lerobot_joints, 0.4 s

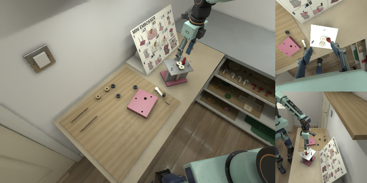R joints 11 41 15 82 -11 59 -24, 603 -14 223, 0 0 -100, 50 -87 0, 76. Torso joints 431. Base. Camera 68 356 743, 54 -14 -83, -18 -98 4
{"j1.pos": 10.9, "j2.pos": 40.8, "j3.pos": 14.6, "j4.pos": 81.9, "j5.pos": -11.3, "j6.pos": 58.6, "j7.pos": -23.7, "grip.pos": 55, "t1.pos": 431.3, "forward.pos": 0.0, "left.pos": 0.0, "turn_left.pos": 0.0}

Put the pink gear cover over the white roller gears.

{"j1.pos": 9.8, "j2.pos": 37.6, "j3.pos": 23.4, "j4.pos": 93.4, "j5.pos": -17.9, "j6.pos": 53.0, "j7.pos": -45.5, "grip.pos": 100, "t1.pos": 431.6, "forward.pos": 0.0, "left.pos": 0.0, "turn_left.pos": 0.0}
